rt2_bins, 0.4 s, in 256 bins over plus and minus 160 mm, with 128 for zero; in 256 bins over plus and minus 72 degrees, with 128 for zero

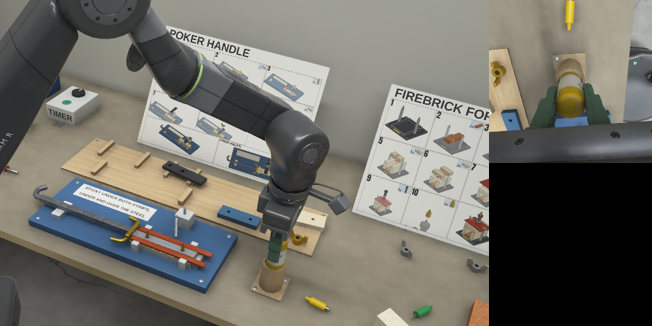R 134 -573 101, 0 1 -100, -82 58 0, 31. Base. Camera -494 -298 772, 77 -24 -59, -23 -97 10

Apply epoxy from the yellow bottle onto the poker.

0 135 140 166 128 128 128 189 128 128 128
